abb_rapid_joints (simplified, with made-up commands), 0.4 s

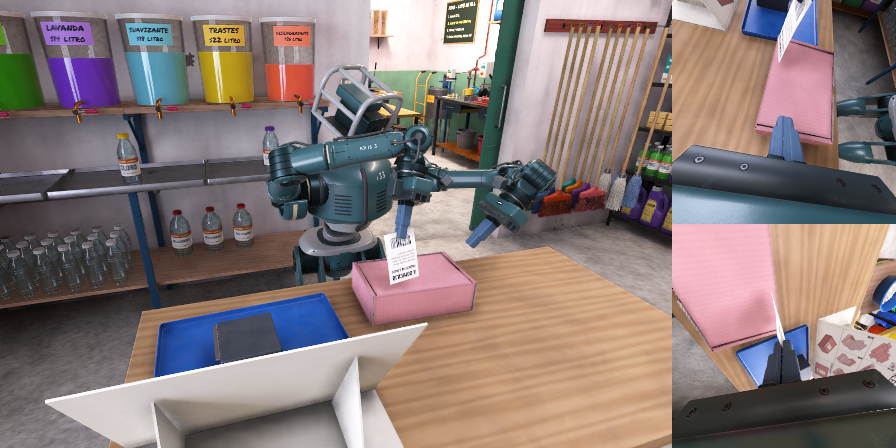R joints 120 10 -90 78 93 -109 152, 498 -51 1062, 33 -29 -90, 94 10 32, 0. L joints 102 45 -82 81 131 -83 -53, 505 138 1016, -5 -67 -74, -100 7 1, 0. Torso joints 254. Base. Camera 1210 -424 1429, -87 27 -40, 30 95 0
T_ROB_R: MoveAbsJ [120.4,9.9,-90.4,78.2,93.0,-108.9,151.5], v10, fine, tool0;
T_ROB_R: g_MoveTo 0.1;
T_ROB_L: MoveAbsJ [101.7,45.2,-82.0,81.0,130.8,-82.7,-53.3], v10, fine, tool0;
T_ROB_L: g_MoveTo 0.0;
Set_torso [253.7];
Set_base [0.0,0.0,0.0];

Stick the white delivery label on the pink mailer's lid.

T_ROB_R: MoveAbsJ [124.9,-0.7,-97.4,67.7,101.2,-108.7,159.0], v150, fine, tool0;
T_ROB_R: g_MoveTo 0.0;
T_ROB_L: MoveAbsJ [101.7,45.2,-82.0,81.1,130.7,-82.6,-53.2], v10, fine, tool0;
T_ROB_L: g_MoveTo 0.1;
Set_base [0.2,0.0,0.0];
